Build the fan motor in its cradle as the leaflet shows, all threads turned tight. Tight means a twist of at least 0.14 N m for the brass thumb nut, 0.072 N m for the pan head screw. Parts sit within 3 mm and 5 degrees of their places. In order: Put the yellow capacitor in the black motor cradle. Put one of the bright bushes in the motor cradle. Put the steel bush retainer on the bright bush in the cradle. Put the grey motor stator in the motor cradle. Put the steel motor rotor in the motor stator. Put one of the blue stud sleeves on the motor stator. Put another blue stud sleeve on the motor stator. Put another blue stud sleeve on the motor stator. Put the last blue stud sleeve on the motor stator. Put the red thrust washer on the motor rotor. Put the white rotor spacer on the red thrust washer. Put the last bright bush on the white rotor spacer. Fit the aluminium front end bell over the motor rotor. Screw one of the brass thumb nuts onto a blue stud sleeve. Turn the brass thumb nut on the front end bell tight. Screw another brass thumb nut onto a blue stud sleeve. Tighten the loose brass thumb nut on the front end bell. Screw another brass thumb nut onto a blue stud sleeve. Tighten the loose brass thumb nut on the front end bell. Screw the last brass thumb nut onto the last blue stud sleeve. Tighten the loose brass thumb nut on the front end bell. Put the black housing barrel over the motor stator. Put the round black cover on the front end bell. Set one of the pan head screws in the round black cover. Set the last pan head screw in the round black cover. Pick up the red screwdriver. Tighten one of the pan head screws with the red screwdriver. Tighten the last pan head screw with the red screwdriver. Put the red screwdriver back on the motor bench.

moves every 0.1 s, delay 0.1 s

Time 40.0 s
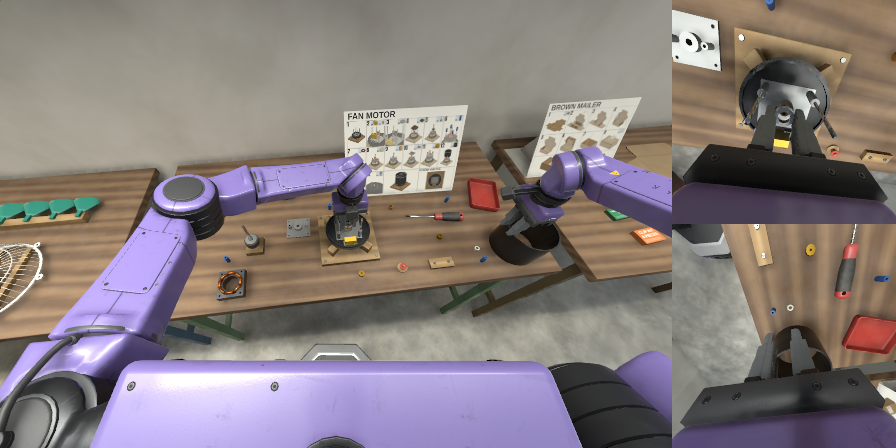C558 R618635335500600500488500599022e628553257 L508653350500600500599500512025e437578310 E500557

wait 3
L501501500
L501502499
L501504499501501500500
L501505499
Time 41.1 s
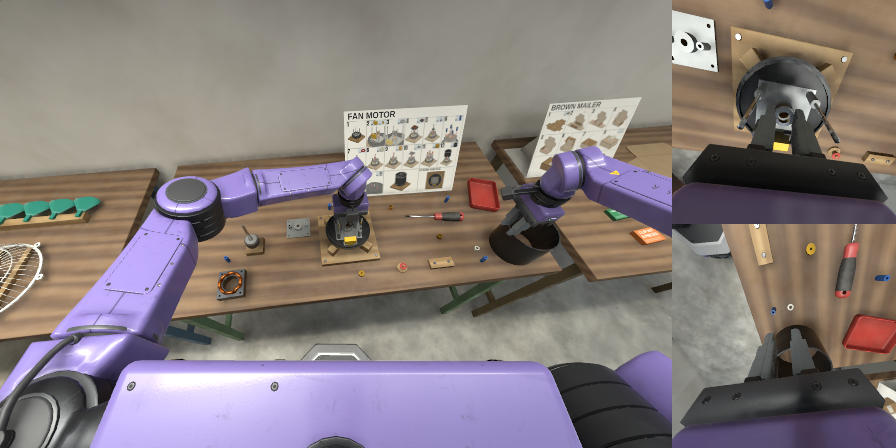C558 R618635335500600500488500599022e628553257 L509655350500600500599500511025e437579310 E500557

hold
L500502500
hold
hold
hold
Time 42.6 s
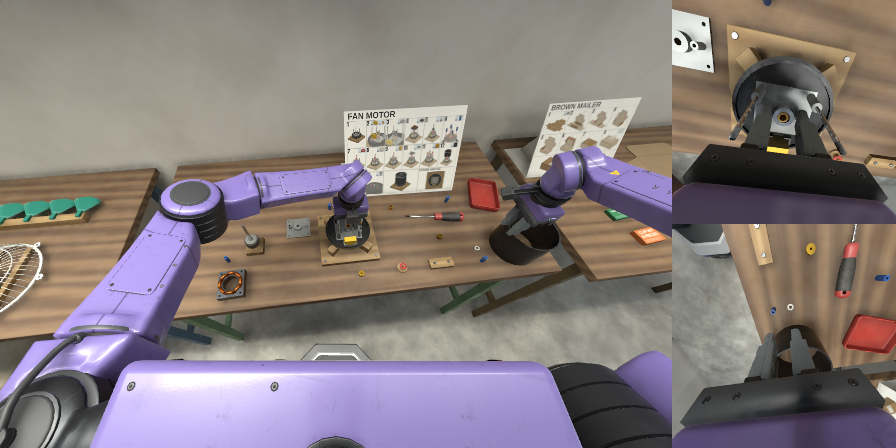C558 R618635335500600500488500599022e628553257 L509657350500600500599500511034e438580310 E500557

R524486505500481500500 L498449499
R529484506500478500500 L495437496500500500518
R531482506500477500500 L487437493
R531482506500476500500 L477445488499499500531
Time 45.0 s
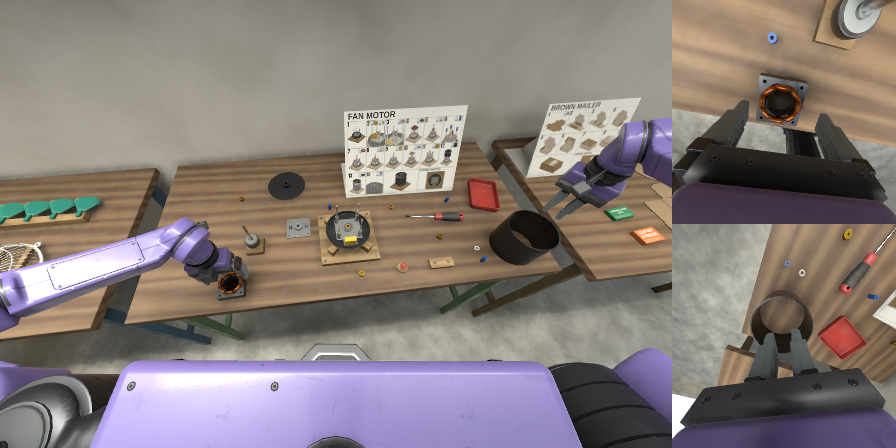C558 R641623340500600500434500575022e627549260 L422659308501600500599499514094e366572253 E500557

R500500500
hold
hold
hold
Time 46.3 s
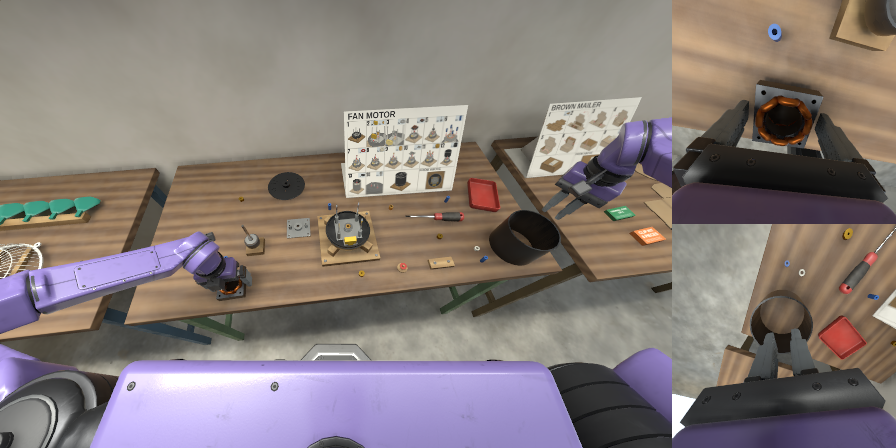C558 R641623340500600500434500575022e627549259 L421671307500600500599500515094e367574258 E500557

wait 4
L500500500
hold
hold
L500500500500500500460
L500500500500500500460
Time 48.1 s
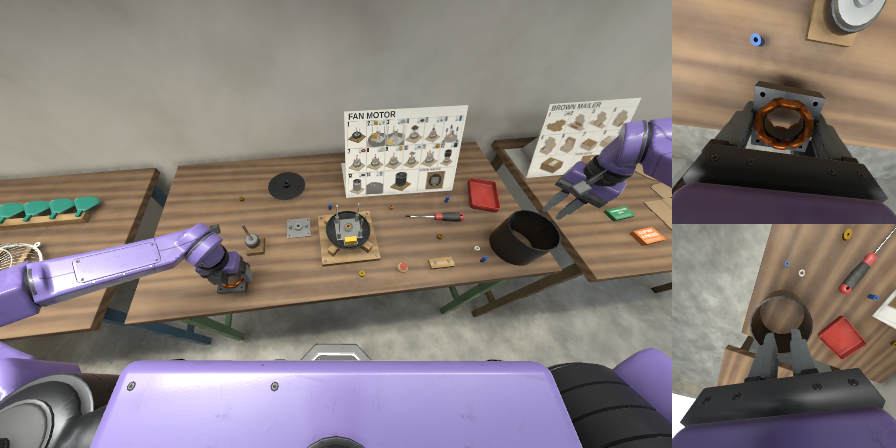C558 R641623340500600500434500575022e627549259 L427663310500600500600500505076e368573261 E500557

L552469525500526500500
L552470525500527499500
L552470524500527499500
L552470524501527499500
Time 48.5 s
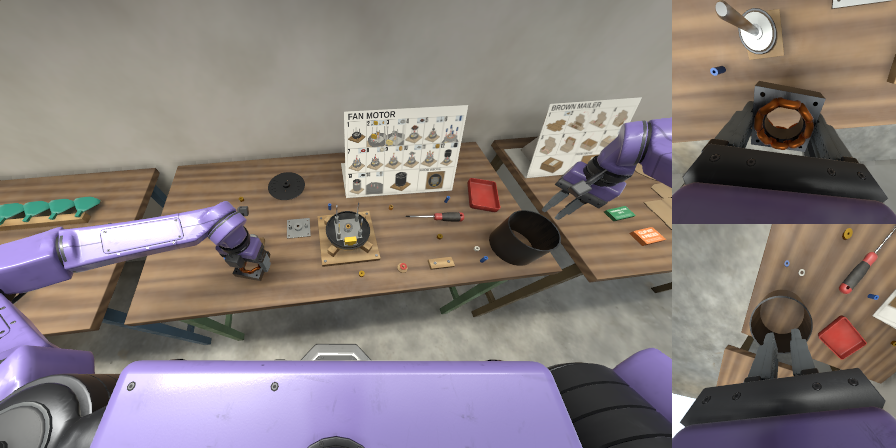C558 R641623340500600500434500575022e627549259 L442654317499600500598500478076e375571275 E500557

L552470524501527500500
L552470525501527500500
L552470525500527500500
L552470525500527500500
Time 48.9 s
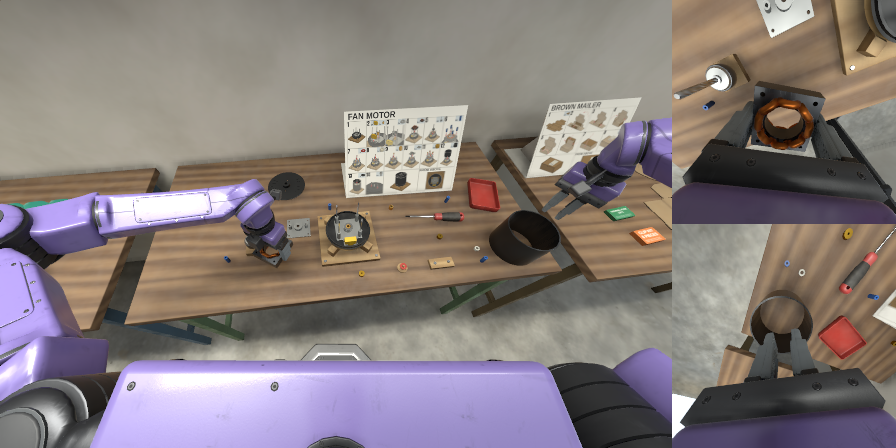C558 R641623340500600500434500575022e627549259 L457645325500600500587500451076e385567289 E500557

L552470525500527500500
L551470524500527499500
L551470524501527499500
L551471524501527499500
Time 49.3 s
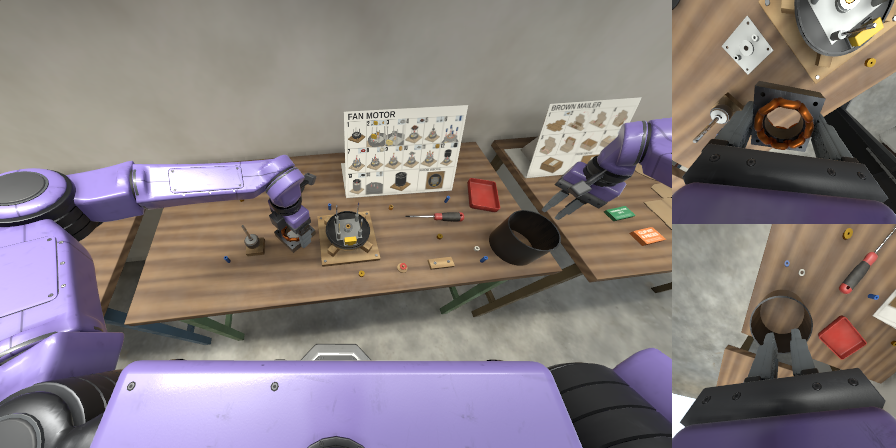C558 R641623340500600500434500575022e627549259 L473637333499600500570500428076e399562299 E500557

L552473524501527500500
L552477524500527500500
L552482524500527500500
L551488524501526499500
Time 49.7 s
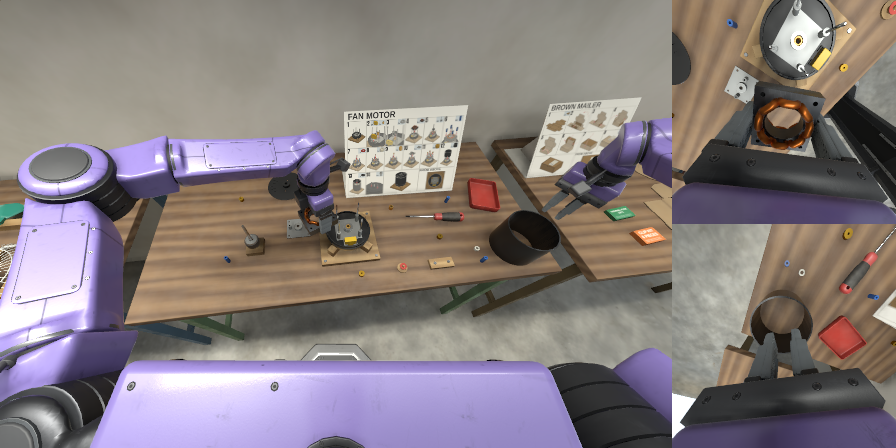C558 R641623340500600500434500575022e627549259 L489629340500600500546500411076e414558306 E500557

L549494524501526499500
L542503520501522499500
L531514515501516500500
L519518509501510500500
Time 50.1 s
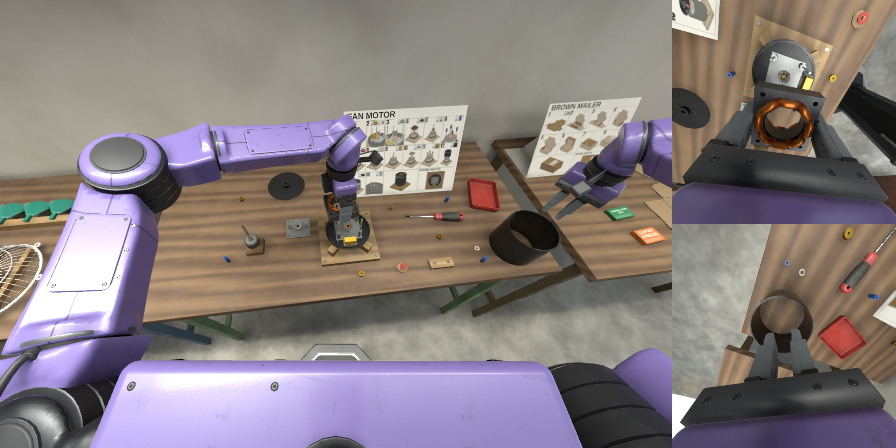C558 R640623340500600500434500575022e626549259 L504627347500600500521500402076e430558309 E500557

L508515504
hold
L499501500
hold
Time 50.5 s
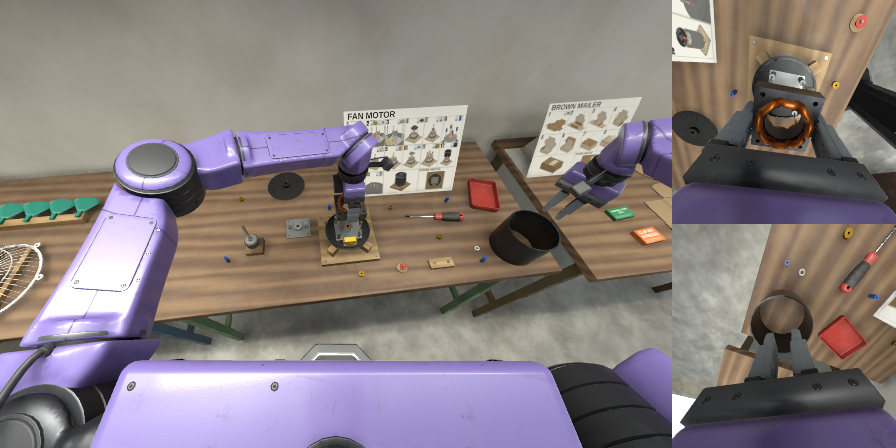C558 R640623340500600500434500575022e626549259 L509632350500600500512500401076e436561310 E500557

hold
hold
hold
hold
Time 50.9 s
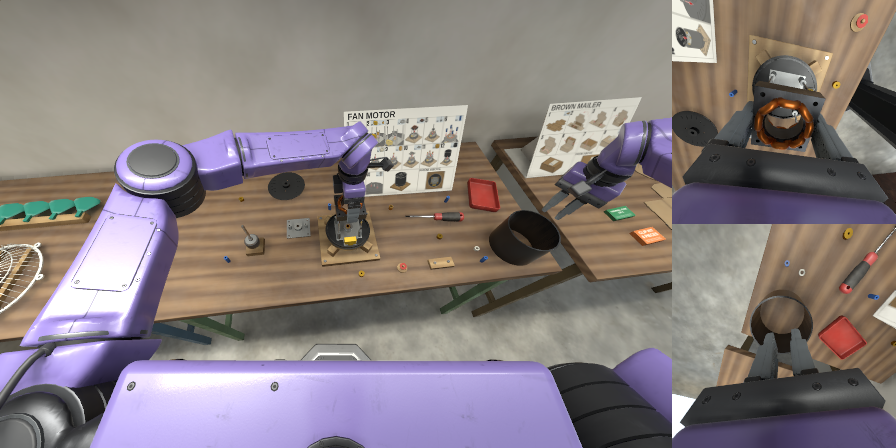C558 R640623340500600500434500575022e626549259 L509632350500600500512500401076e436561310 E500557

hold
L499498499
hold
L499498499
hold
L499497499
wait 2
L500499498
L500502498
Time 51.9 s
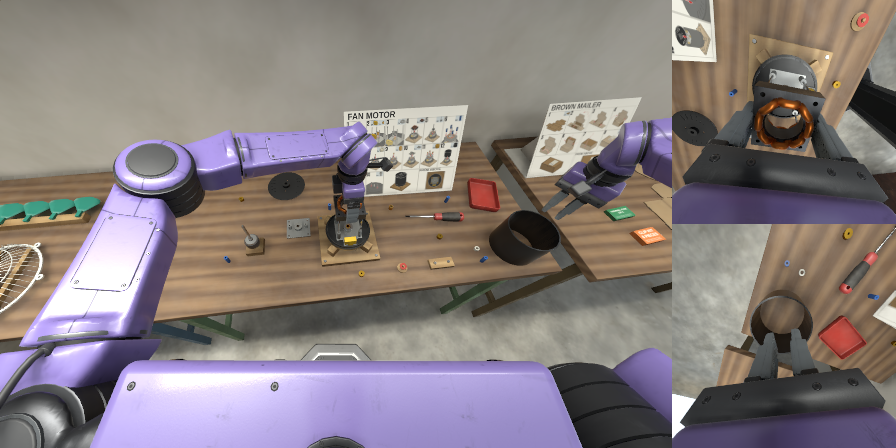C558 R640623340500600500434500575022e627549259 L508633350500600500512500401076e436561310 E500557

L500504498
L500505498
L500504499
L499504499
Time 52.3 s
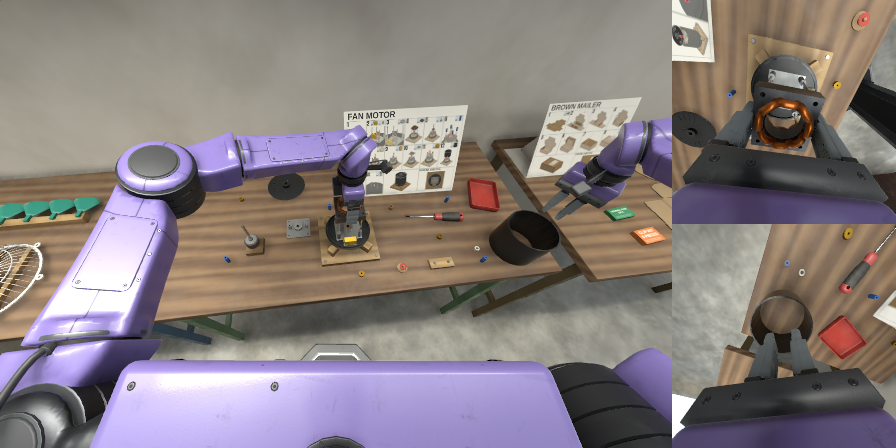C558 R640623340500600500434500575022e627549259 L508634349500600500512500401076e436562310 E500557

L499504499
L499504499
hold
hold
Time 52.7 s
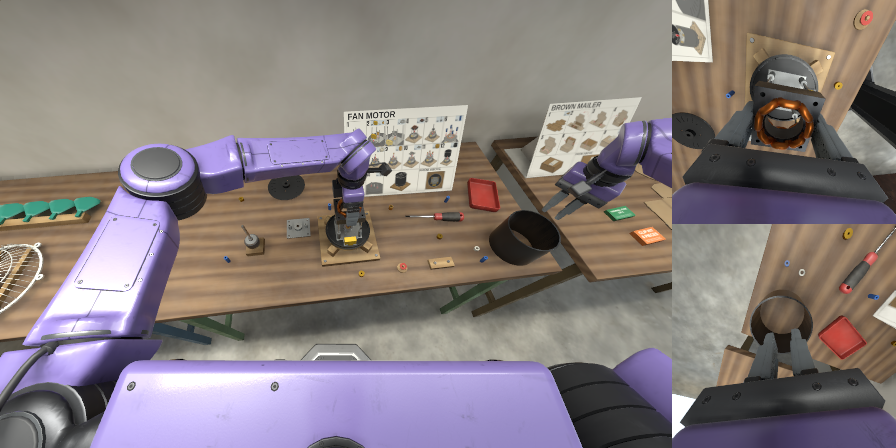C558 R640623340500600500434500575022e627549259 L508636349500600500512500401076e436563310 E500557

hold
L500498499499500500500
hold
hold
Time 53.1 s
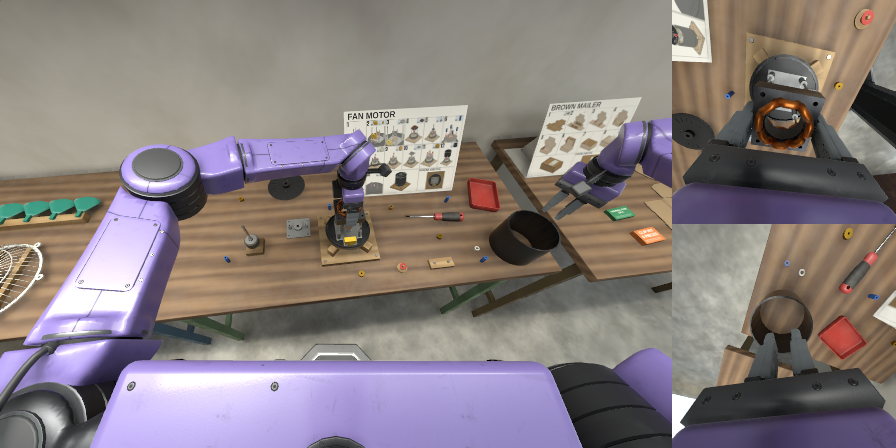C558 R640623340500600500434500575022e627549259 L508637349500600500512500401076e436563310 E500557

hold
L500500500
L500502500
L500504499
L499504499
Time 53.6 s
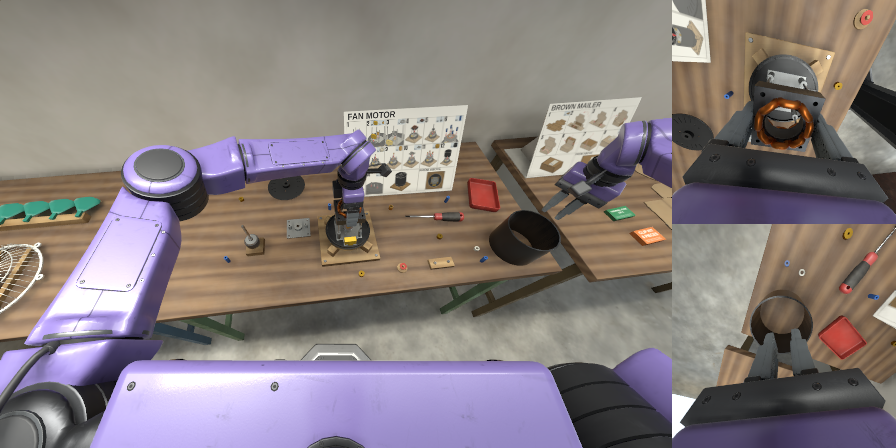C558 R640623340500600500434500575022e627549259 L508637349500600499512499401076e436564310 E500557

hold
hold
L500499499
hold
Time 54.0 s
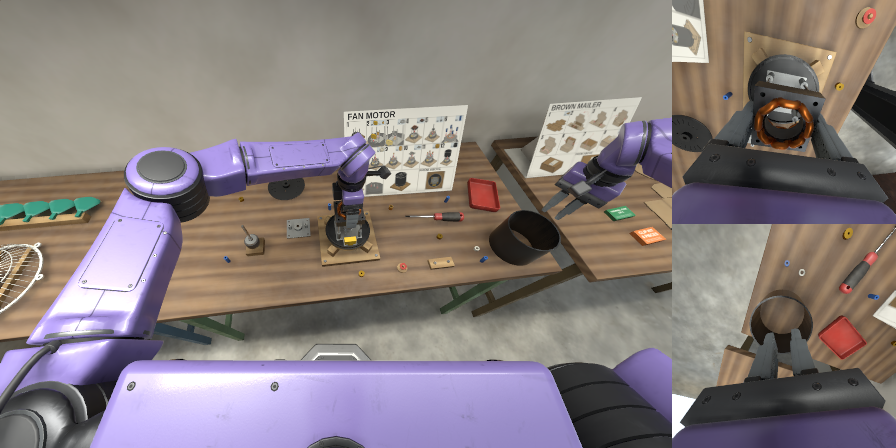C558 R640623340500600500434500575022e626549259 L508639349500600500512500401076e436564310 E500557

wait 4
L500497499
hold
hold
L500509499
L500521499
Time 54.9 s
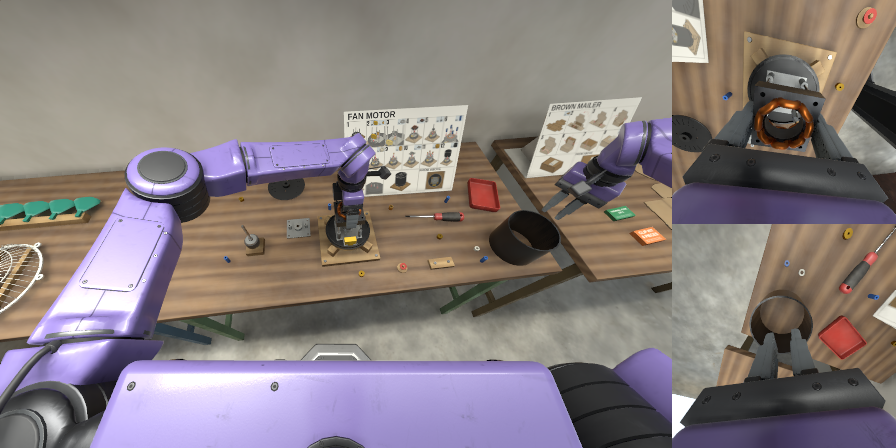C558 R640623340500600500434500575022e627549259 L508639349500600500512500401076e436565310 E500557

L500531498
L500533498
L500525498
L500516498
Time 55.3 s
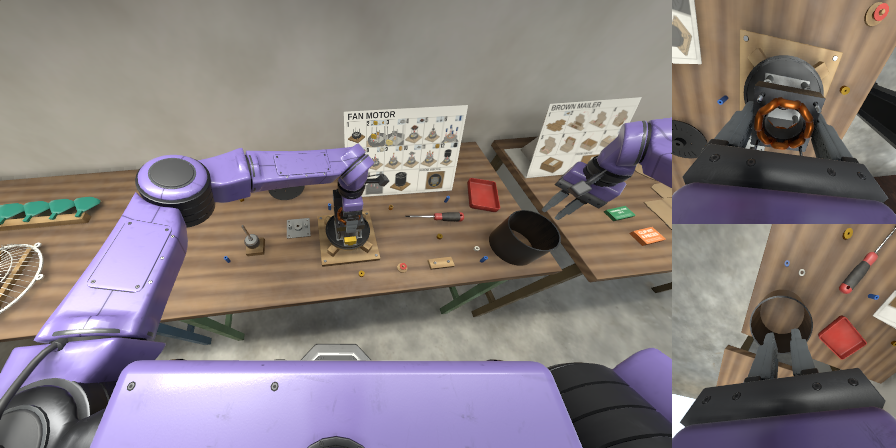C558 R640623340500600500434500575022e627549259 L508647349500600500512500401076e437569310 E500557

hold
L500503499501500500510
hold
L500501499500500500500
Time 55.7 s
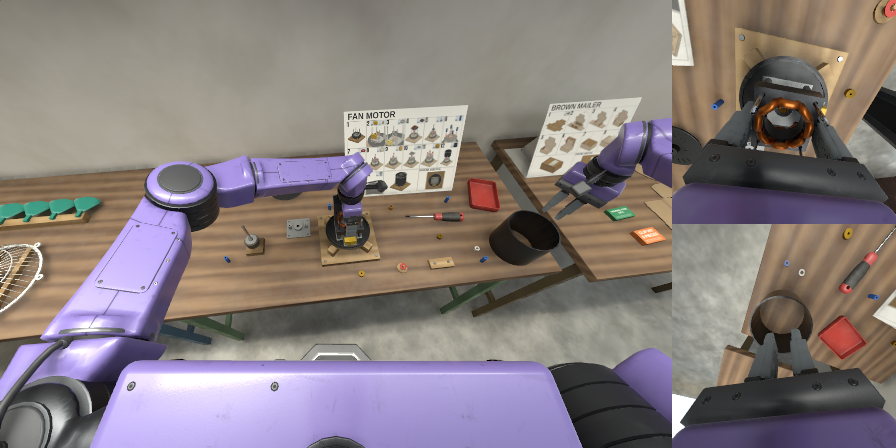C558 R640623340500600500434500575022e627549259 L509651349500600500512500401086e438571310 E500557

hold
L499498500
L499485500e495496500
L499469500e494487500
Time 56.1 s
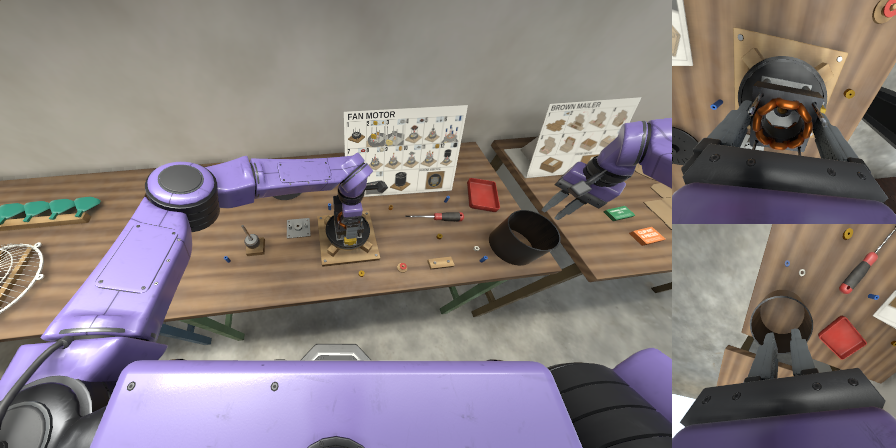C558 R640623340500600500434500575022e627549259 L509651349500600500512500401086e438571311 E500557

L497452499
L494443499500499500500
L484449498500498500500
L473462497500496500482
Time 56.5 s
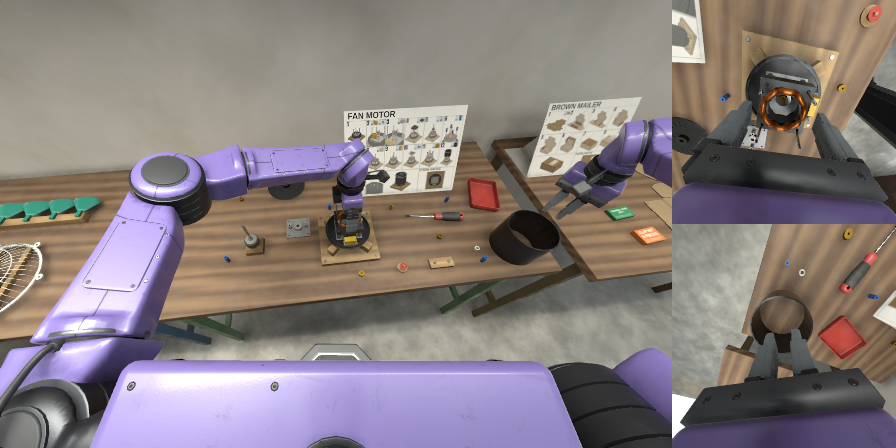C558 R640623340500600500434500575022e627549259 L508640349500600500512500401086e435566311 E500557

L457478494500494500500
L442489493499492500464
L431496491499490500500
L424499491499489500477
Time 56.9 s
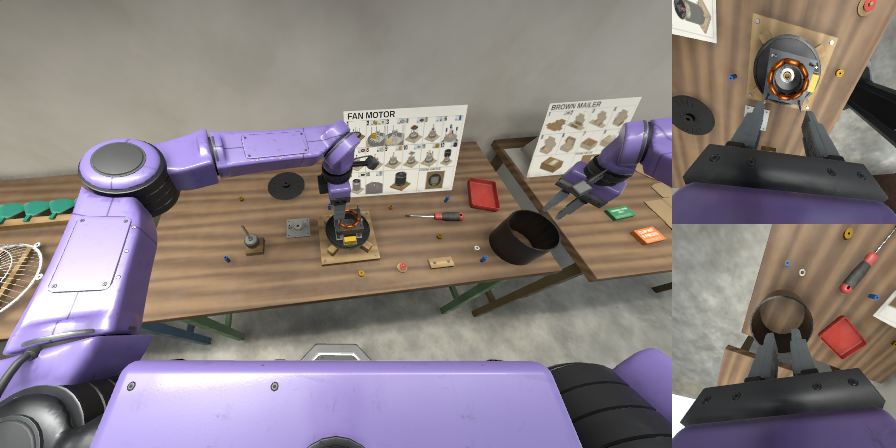C558 R640623340500600500434500575022e626549259 L497630348500600501517500401050e424560309 E500557

L422500490499488500500
L421501490500488500500
L421501490500488501500
L421501489499489501500
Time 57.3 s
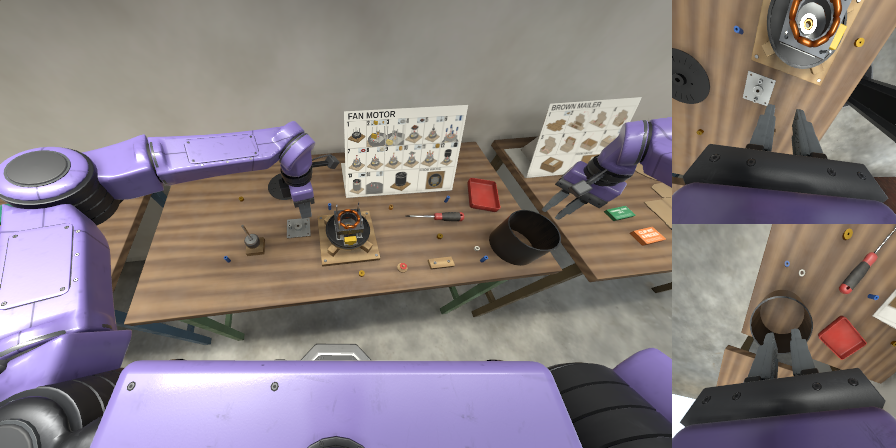C558 R641623340500600500434500575022e627549259 L474630345501600500529500404027e404558302 E500557

L420501490499489501500
L421501490499489500500
L426503491499489500500
L434506491500490500500
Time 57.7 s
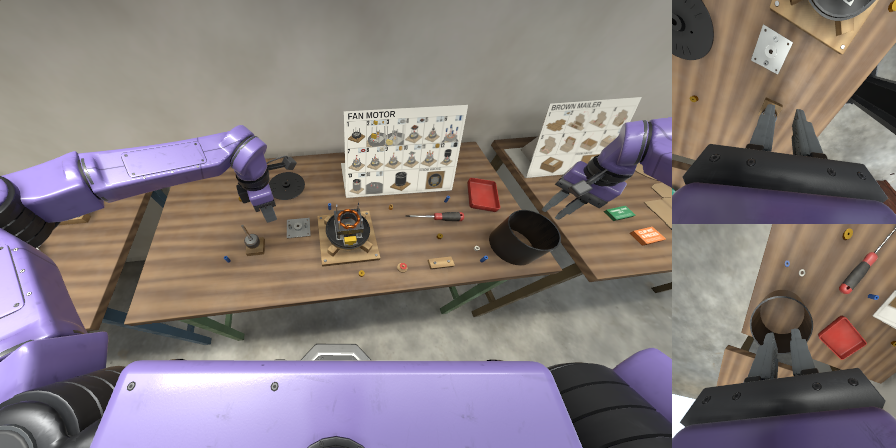C558 R641623340500600500434500575022e627549259 L450630343501600500540500408027e387558290 E500557

L450515493500493501500
L467522495500495501500
L482520498
L492513499
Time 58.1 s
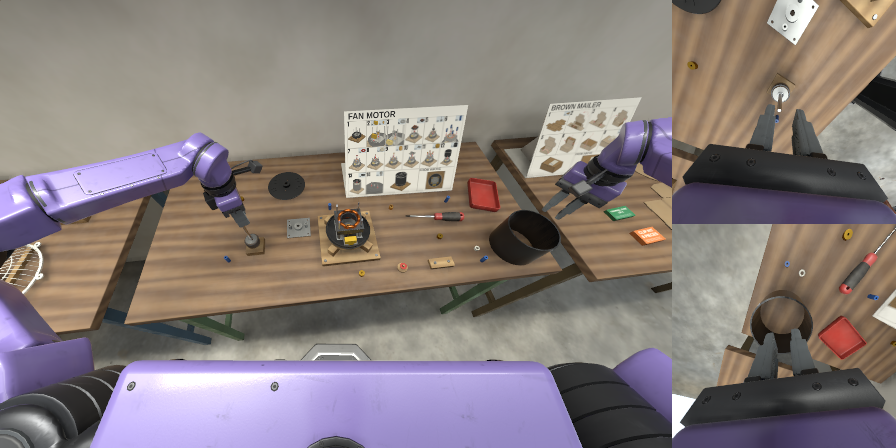C558 R641623340500600500434500575022e627549259 L433633340501600500548500412027e378560280 E500557

hold
L499502500
hold
hold
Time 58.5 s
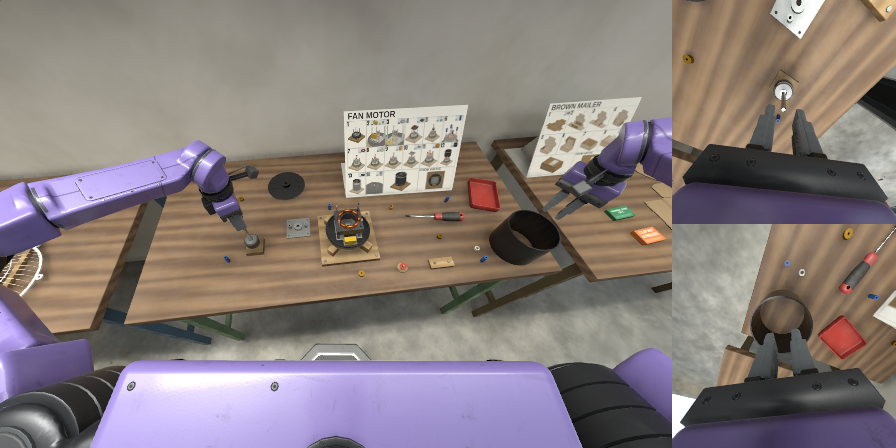C558 R640623340500600500434500575022e627549259 L431636340500600500549500413027e377561279 E500557

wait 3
L500500500
L500500501
hold
hold
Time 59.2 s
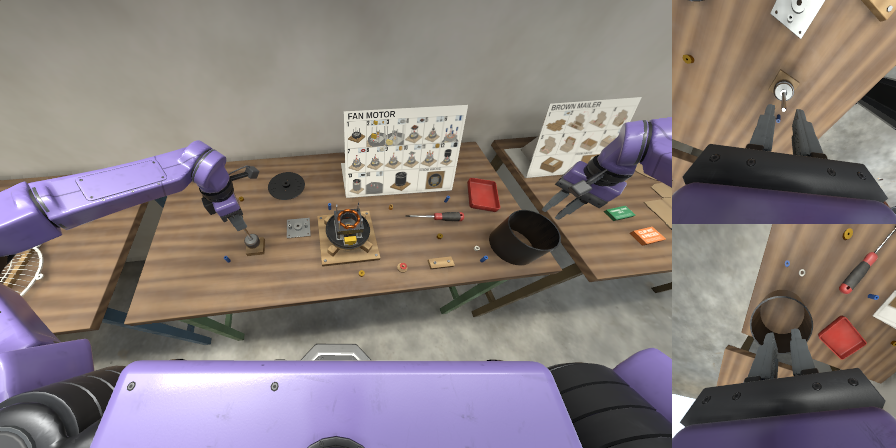C558 R641623340500600500434500575022e627549259 L431636340500600500549500413027e377561279 E500557

hold
hold
L501511500
L501522501e503511506
L501531501
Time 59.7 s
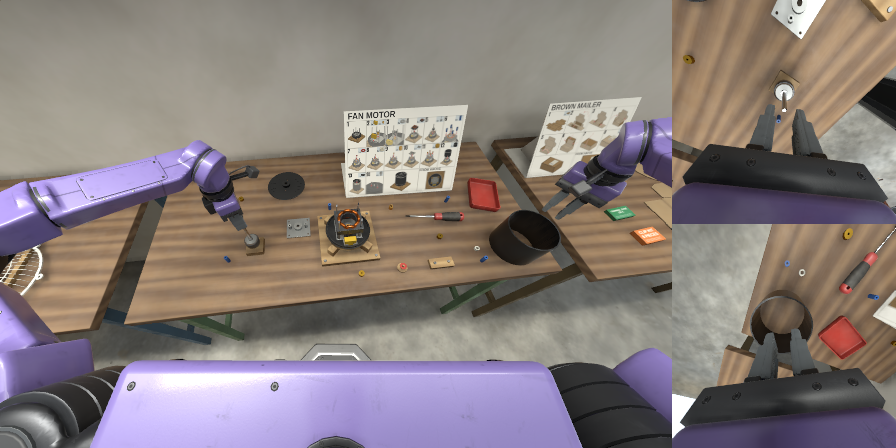C558 R640623340500600500434500575022e627549259 L431637341500600500549500413027e377561279 E500557

L501533502
L501527501500500500500
L501518500
L500510500
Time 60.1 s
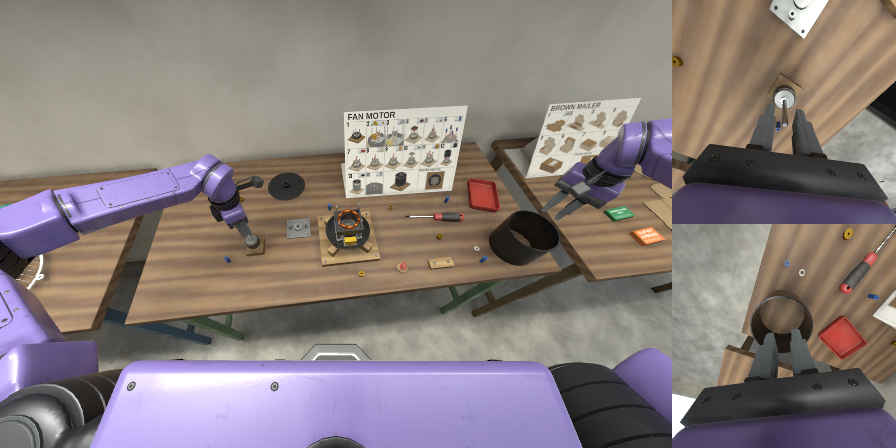C558 R641623340500600500434500575022e627549259 L432647341500600500549500413027e379566281 E500557

hold
hold
L500500500
hold
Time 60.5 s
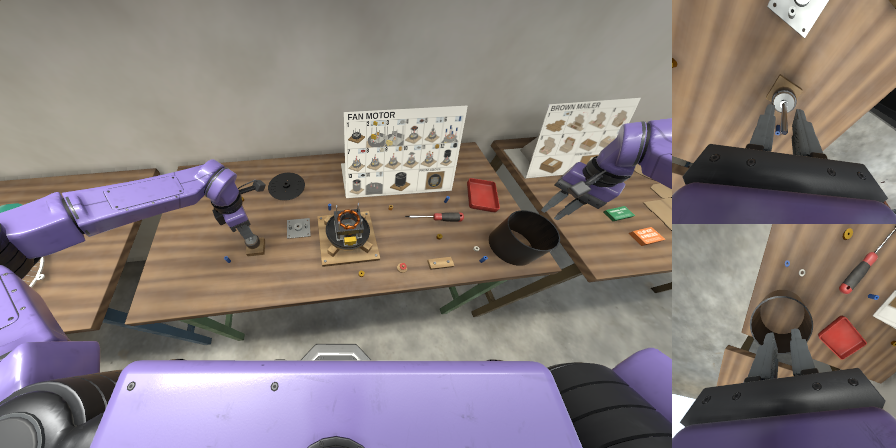C558 R640623340500600500434500575022e627549259 L432649341500600500549500413027e379567282 E500557

hold
hold
L500500500500500500473
hold
hold
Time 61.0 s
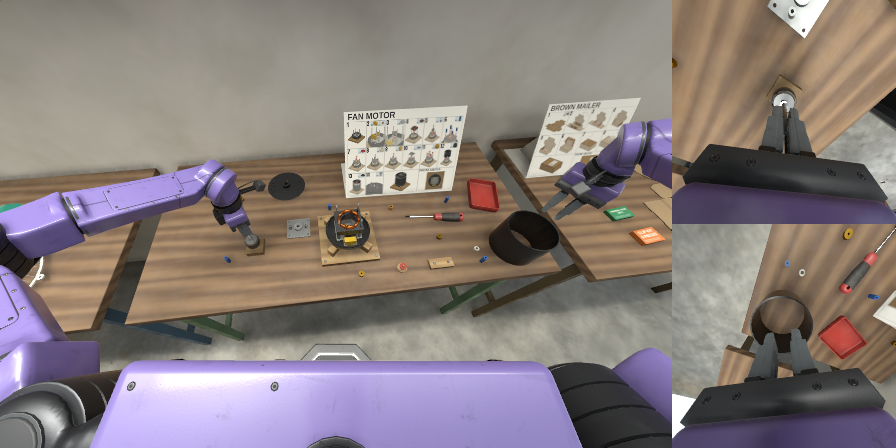C558 R640623340500600500434500575022e627549259 L432649341500600500549500413007e379567282 E500557

hold
R497505498500504500508 L500492500
R491513495500512500500 L500478500
R485523491500521500500 L504463501
R480530488500529500500 L512453501
